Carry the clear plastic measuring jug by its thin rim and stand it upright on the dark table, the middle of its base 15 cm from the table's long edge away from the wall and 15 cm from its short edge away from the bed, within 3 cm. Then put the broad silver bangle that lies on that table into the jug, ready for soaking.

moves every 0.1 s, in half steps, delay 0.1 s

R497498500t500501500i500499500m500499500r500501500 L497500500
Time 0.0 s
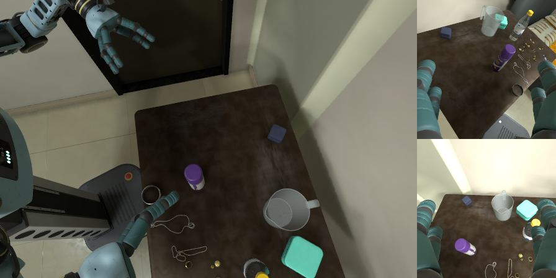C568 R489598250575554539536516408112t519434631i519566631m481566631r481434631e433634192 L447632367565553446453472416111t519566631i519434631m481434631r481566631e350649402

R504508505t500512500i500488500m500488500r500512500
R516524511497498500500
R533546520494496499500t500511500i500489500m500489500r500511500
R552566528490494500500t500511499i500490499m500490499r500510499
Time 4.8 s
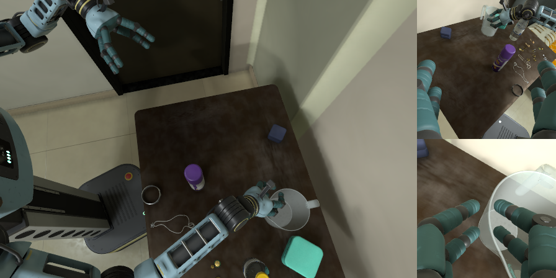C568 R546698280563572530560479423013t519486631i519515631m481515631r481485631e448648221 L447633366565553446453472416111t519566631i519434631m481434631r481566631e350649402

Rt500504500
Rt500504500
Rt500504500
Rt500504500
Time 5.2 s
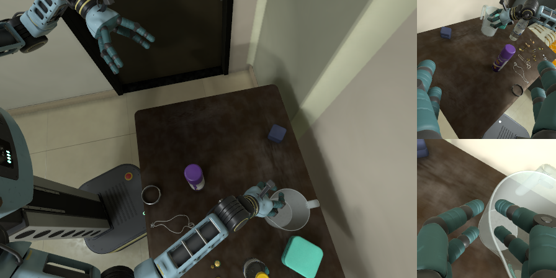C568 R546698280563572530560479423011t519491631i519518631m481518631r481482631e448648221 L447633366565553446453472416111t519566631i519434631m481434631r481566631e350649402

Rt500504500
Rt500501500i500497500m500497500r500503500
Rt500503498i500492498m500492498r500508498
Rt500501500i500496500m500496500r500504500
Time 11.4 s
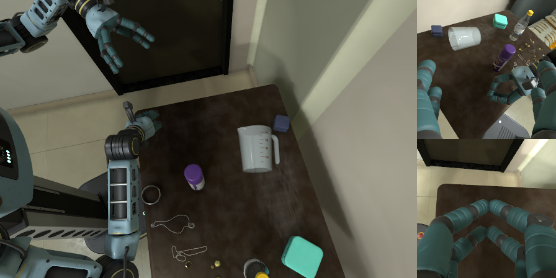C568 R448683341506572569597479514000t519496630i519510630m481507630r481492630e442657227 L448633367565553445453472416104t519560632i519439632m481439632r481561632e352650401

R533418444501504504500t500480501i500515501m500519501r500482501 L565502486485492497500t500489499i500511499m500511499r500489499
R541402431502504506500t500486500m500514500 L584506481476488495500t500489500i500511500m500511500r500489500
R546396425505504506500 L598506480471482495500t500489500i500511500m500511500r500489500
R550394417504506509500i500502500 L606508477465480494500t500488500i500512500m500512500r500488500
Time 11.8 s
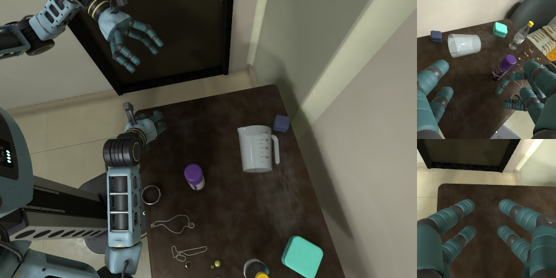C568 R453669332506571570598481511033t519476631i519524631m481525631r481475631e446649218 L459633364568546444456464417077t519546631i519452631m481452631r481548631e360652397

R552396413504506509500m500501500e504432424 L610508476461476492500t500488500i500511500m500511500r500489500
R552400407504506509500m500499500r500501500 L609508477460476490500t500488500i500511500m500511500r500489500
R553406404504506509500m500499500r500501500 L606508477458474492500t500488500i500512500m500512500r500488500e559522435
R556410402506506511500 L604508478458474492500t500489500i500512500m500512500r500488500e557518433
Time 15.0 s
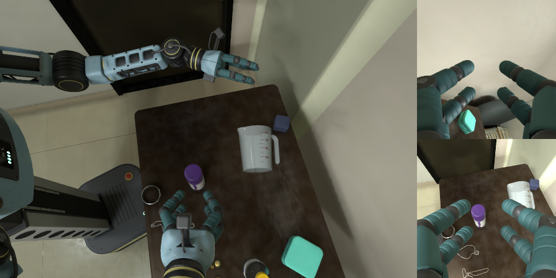C568 R491621266502564577600500497035t519474631i519525631m481526631r481475631e434626189 L526638351593497464479415453027t519522631i519478631m481478631r481522631e398644361

R496532501e502530499 L496532501e503532498
R496544501e502542499 L497542500e502542499
R496554501e500552500 L496552501e502550499
R496564501e498560501 L496562501e502554499
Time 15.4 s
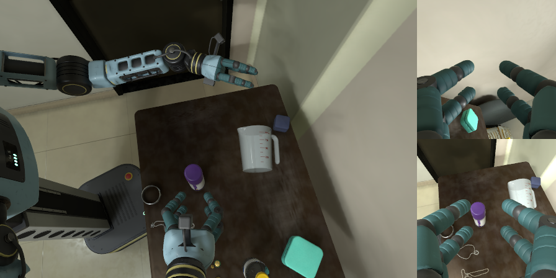C568 R491628266502564577600500497035t519474631i519525631m481526631r481475631e434632189 L526644351593497464479415453027t519522631i519478631m481478631r481522631e398650360

R496566501e498562501 L496566501e500554497
R497562500e500560500 L496562501e502554499
R497558500e501558502 L496560501e502554499
R497556500e501556502 L496556501e502554499
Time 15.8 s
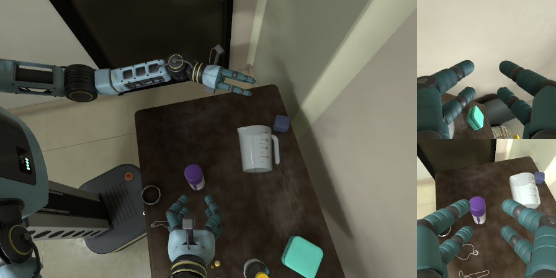C568 R491639266502564577600500497035t519474631i519525631m481526631r481475631e434643189 L526655351593497464479415453027t519522631i519478631m481478631r481522631e398660360

R496556501e500554500 L496556501e502554499
R496554501e502552499 L497552500e502554499
R496556501e500556500 L497556500e502556499
R497558500e501558502 L496556501e502556499
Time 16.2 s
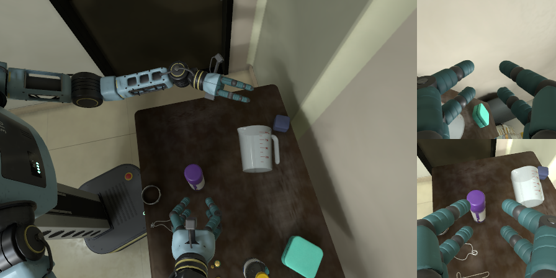C568 R491647266502564577600500497035t519474631i519525631m481526631r481475631e434650189 L526663351593497464479415453027t519522631i519478631m481478631r481522631e398667360

R497556500e503556500 L496556501e502556499
R497556500e503554500 L496554501e502556499
R496554501e502554499 L496554501e502556499
R496556501e502554499 L496554501e502556499
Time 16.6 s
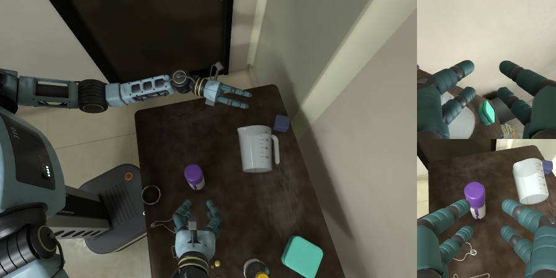C568 R491658266502564577600500497035t519474631i519525631m481526631r481475631e434662189 L526674351593497464479415453027t519522631i519478631m481478631r481522631e398679360

R496558501e500556500 L496558501e502556499
R497558502e501556502 L496556501e502556499
R497558502e501556502 L497558500e502554499
R498556501e501556502 L497556500e500554500
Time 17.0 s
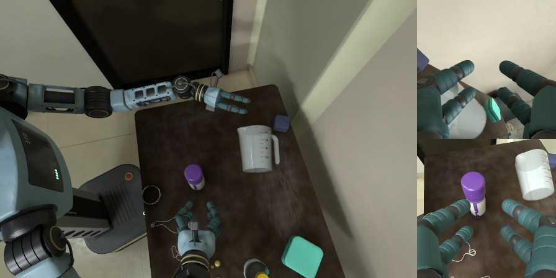C568 R491668266502564577600500497035t519474631i519525631m481526631r481475631e434672189 L526684351593497464479415453027t519522631i519478631m481478631r481522631e398689360

R497554500e503554500 L497554500e501554502
R497554500e502554499 L496554501e500556500
R496556501e500554500 L496554501e502556499
R496552501e502552499 L496552501e502556499
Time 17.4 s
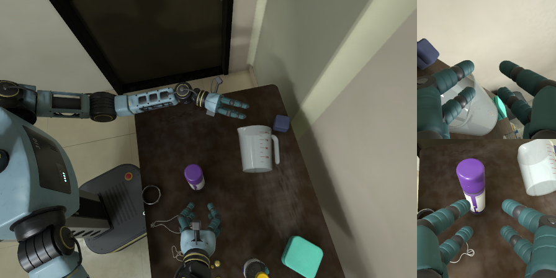C568 R491677266502564577600500497035t519474631i519525631m481526631r481475631e434681189 L526694351593497464479415453027t519522631i519478631m481478631r481522631e398698360

R496546501e504548499 L496544501e501554502
R497534500e504538499 L496534501e501544502
R497522500e503524500 L496522501e501530502
hold
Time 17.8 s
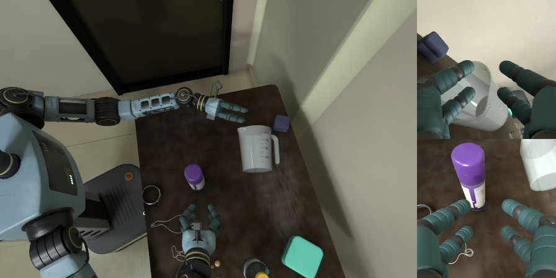C568 R491684266502564577600500497035t519474631i519525631m481526631r481475631e434688189 L526700351593497464479415453027t519522631i519478631m481478631r481522631e398707360

hold
hold
L503500488t500498500i500502500m500502500r500498500
L509500476498498501500t500496500i500505500m500505500r500495500
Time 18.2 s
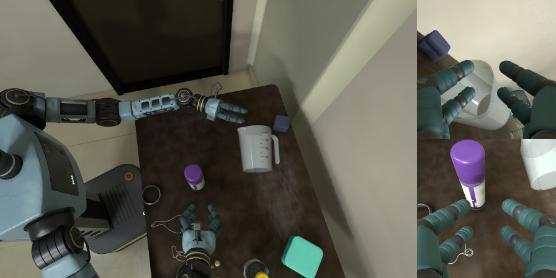C568 R491685266502564577600500497035t519474631i519525631m481526631r481475631e434689189 L526701351593497464479415453027t519522631i519478631m481478631r481522631e398707360

L513498465t500496500
L514498462t500496500i500505500m500505500r500495500e514480489
L512498466t500496500i500505500m500505500r500495500
L508498471t500496500i500505500m500505500r500495500
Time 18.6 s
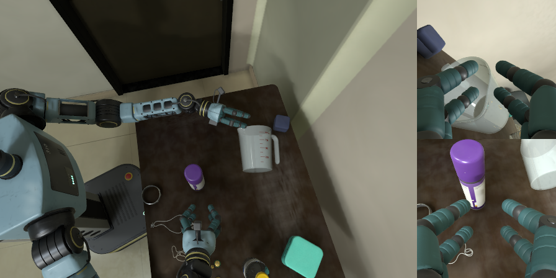C568 R491685266502564577600500497035t519474631i519525631m481526631r481475631e434689189 L529701345594497465479414453016t519517631i519484631m481484631r481516631e400704358

L504498482t500496500i500505500m500505500r500495500
L500498487t500496500i500505500m500505500r500495500
Lt500496500i500505500m500505500r500495500
L498498497t500496500i500505500m500505500r500495500
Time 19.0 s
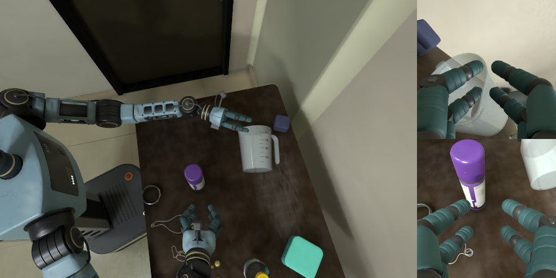C568 R491685266502564577600500497035t519474631i519525631m481526631r481475631e434689189 L530701343594497465480414453005t519512631i519490631m481490631r481510631e401703357

Lt500496500i500505500m500505500r500495500
Lt500496500i500505500m500499500r500501500
Lt500496500m500499499
Lt500499500i500501500m500503499r500497499
Lt500497498i500506497m500509497r500492497
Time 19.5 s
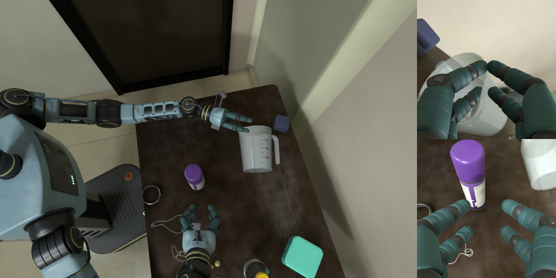C568 R491685266502564577600500497035t519474631i519525631m481526631r481475631e434689189 L530701342594497465480414453000t519508631i519494632m481491631r481509631e402703357

Lt500498499i500505498m500508498
Lt500498499i500505498
Li500504498
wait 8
L488498504501500502500
L480498507500498503500
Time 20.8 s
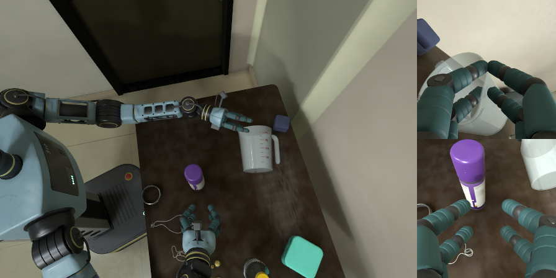C568 R491685266502564577600500497035t519474631i519525631m481526631r481475631e434689189 L530701342594497465480414453000t519508631i519495631m481492632r481508631e402703357

L466496511499498506500
L455496514500498507500
L443496514500500510500r500494498
L435496517500498513500
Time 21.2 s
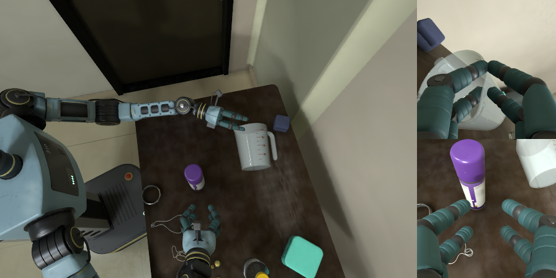C568 R491685266502564577600500497035t519474631i519525631m481526631r481475631e434689189 L524701344594501466484414452000t519508631i519495631m481492632r481508631e396710363

L428496517498498514500
L426494519498496517500
L426496522498496517500
L429496522499496518500t500499499i500503498
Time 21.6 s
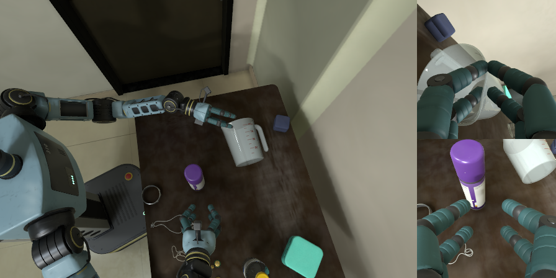C568 R491685266502564577600500497035t519474631i519525631m481526631r481475631e434689189 L512701347594509468492412453000t519508631i519495631m481492632r481508631e387718367

L431496522499496516500
L437496520498498514500
L445496517499498511500t500498499
L454496515499500508500
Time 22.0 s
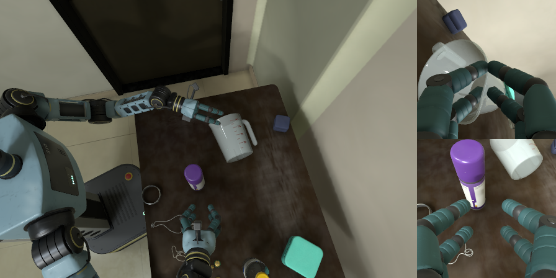C568 R491685266502564577600500497035t519474631i519525631m481526631r481475631e434689189 L503701350594516470500412453000t519508630i519495630m481492632r481508631e382722369

L463496511499500506500
L472498509
L482498506500500503500
Li500504498
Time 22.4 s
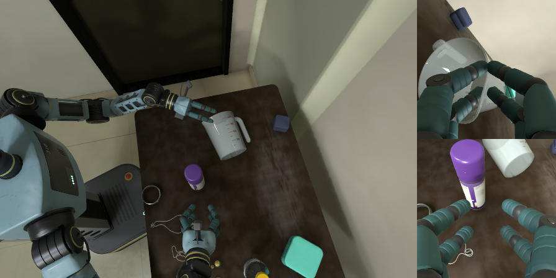C568 R491685266502564577600500497035t519474631i519525631m481526631r481475631e434689189 L497700352593519470503412453000t519508630i519495630m481491632r481508631e378725371

hold
hold
Li500504499
L497498500
hold
L499498498i500503498
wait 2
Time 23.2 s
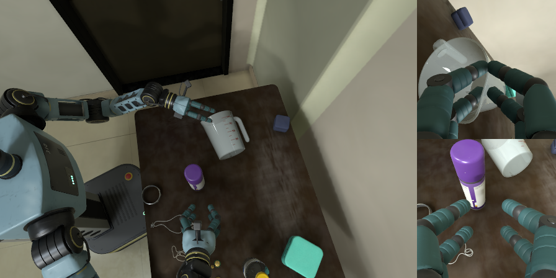C568 R491685266502564577600500497035t519474631i519525631m481526631r481475631e434689189 L497700352593520470504412453000t519508630i519495630m481491632r481508631e378725371

hold
Li500503499m500506497
Lt500502500i500499500m500502498r500498499
Lt500508501i500491501m500494499r500506500
Lt500511501i500486501m500490500r500511500
Lt500510501m500490500r500512500
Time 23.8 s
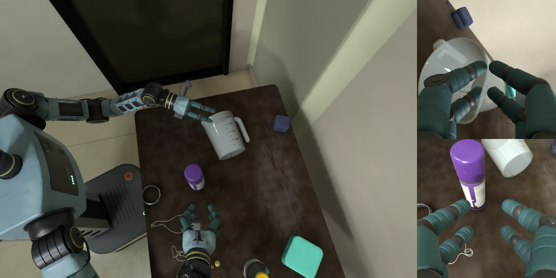C568 R491685266502564577600500497035t519474631i519525631m481526631r481475631e434689189 L497700352593520470504412453010t519514631i519488631m481487631r481512631e378725371

Lr500508500
Lt500502500i500496500
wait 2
L500498500498500501500
L502498499497502502500
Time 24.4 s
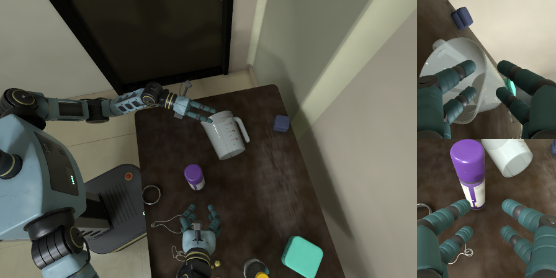C568 R491685266502564577600500497035t519474631i519525631m481526631r481475631e434689189 L497700352593520470504412453023t519520631i519480631m481480631r481520631e378725371

L506498498492504503500
L512498496488506507500
L519498495482508509500
L525496493477510513500
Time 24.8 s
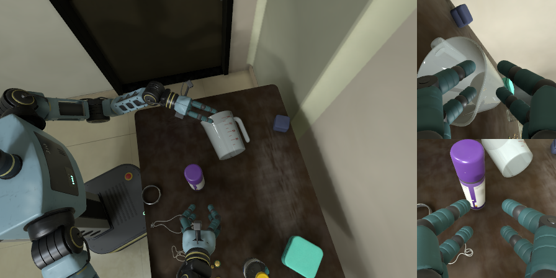C568 R491685266502564577600500497035t519474631i519525631m481526631r481475631e434689189 L499700351592521467505410457023t519520631i519480631m481480631r481520631e380723371

L527498492474510515500
L526498491474510515500
L520500493479508511500
L512500496485504507500
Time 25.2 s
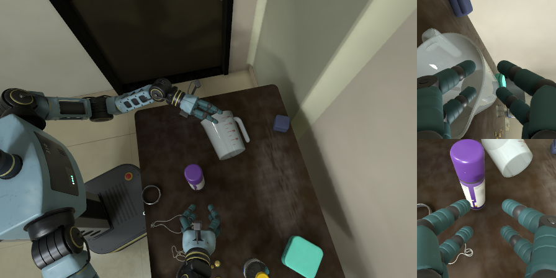C568 R491685266502564577600500497035t519474631i519525631m481526631r481475631e434689189 L503700350588523458511405470023t519520631i519480631m481480631r481520631e386719370

L504500499
hold
hold
hold
